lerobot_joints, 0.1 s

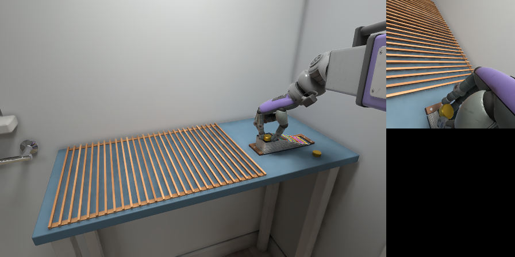R joints 28 78 126 37 -66 -78, 653 -194 61, 0 0 -100, 79 62 0, 17, tips 15 31 122, 24 63 123, 6 62 123, -8 29 64, -17 31 56. Torso joints 692. Base. Camera 147 208 396, 84 -29 -45, -33 -94 -1
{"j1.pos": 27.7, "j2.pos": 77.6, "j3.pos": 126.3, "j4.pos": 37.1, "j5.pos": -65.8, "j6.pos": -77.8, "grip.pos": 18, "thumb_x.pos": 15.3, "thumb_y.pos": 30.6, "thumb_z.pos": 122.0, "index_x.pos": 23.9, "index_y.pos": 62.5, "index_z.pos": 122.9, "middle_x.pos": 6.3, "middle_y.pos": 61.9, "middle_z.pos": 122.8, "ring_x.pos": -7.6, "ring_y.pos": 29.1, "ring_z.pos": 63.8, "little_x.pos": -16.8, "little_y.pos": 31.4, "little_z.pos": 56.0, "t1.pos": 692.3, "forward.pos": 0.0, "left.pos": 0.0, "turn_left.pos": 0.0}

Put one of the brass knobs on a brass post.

{"j1.pos": 27.7, "j2.pos": 77.5, "j3.pos": 126.2, "j4.pos": 37.1, "j5.pos": -65.8, "j6.pos": -77.9, "grip.pos": 16, "thumb_x.pos": 14.3, "thumb_y.pos": 30.6, "thumb_z.pos": 122.0, "index_x.pos": 23.9, "index_y.pos": 63.6, "index_z.pos": 122.9, "middle_x.pos": 6.3, "middle_y.pos": 62.9, "middle_z.pos": 122.8, "ring_x.pos": -7.6, "ring_y.pos": 28.1, "ring_z.pos": 63.8, "little_x.pos": -16.2, "little_y.pos": 31.4, "little_z.pos": 56.7, "t1.pos": 692.2, "forward.pos": -0.2, "left.pos": 0.0, "turn_left.pos": 0.0}
